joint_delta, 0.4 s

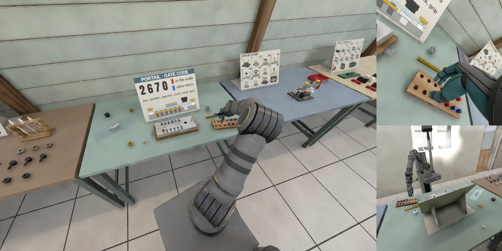R joints 73 34 30 99 -17 16 -5, 432 -366 85, 0 1 -100, 83 -55 -1, 24, tips 12 21 105, 21 58 106, 6 58 105. Torso joints 517. Base. Camera 8 119 688, 59 -33 -74, -49 -87 0

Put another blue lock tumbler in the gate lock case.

R539596491406477506468501t500500500i500500500m500501500
